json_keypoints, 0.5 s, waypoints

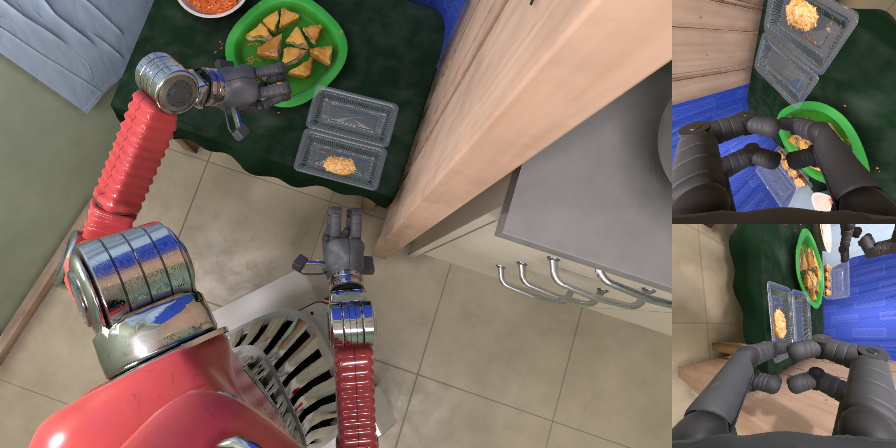R 355 269 117, 28 79 -54, 43 40 81, 0, tips 0 0 146, 18 11 108, -18 11 108, -18 -11 108. L 362 515 159, 69 -7 -73, -70 22 -68, 0, tips 0 0 147, 18 -11 108, -18 -11 108, -18 11 108. Camera 296 136 1001, 6 13 -99, 90 -45 -1
{"right": {"points": [321.4, 173.3, 181.6, 351.2, 264.6, 108.9, 359.7, 272.5, 125.1], "thumb": [0.1, -0.2, 146.4], "index": [18.4, 11.2, 108.5], "middle": [-18.4, 10.9, 107.9], "ring": [-18.4, -11.2, 108.1]}, "left": {"points": [279.5, 523.2, 246.1, 354.8, 517.2, 152.3, 368.7, 512.8, 165.9], "thumb": [-0.2, -0.3, 146.5], "index": [18.4, -11.4, 108.3], "middle": [-18.4, -10.7, 108.1], "ring": [-18.4, 11.2, 108.3]}}

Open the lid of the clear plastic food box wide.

{"done": true}
